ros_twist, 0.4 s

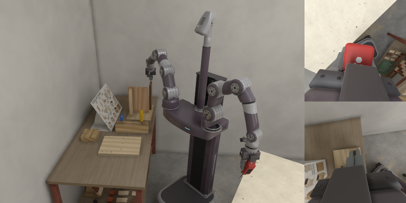R -179 -691 1073, -31 -33 -89, -73 68 1, 6. L 89 479 943, 0 0 -100, 77 -64 0, 46. Base. Camera 1192 934 1908, -58 -68 -45, -76 65 0

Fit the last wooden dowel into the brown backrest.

right_twist: {linear: {x: 0.002, y: -0.001, z: -0.015}, angular: {x: 0.00, y: 0.00, z: 0.00}}
right_gripper: {position: 0.000}
left_twist: {linear: {x: 0.000, y: 0.000, z: 0.000}, angular: {x: 0.00, y: 0.00, z: 0.00}}
left_gripper: {position: 0.036}
cmd_vel: {linear: {x: 0.000, y: 0.000}, angular: {z: 0.000}}
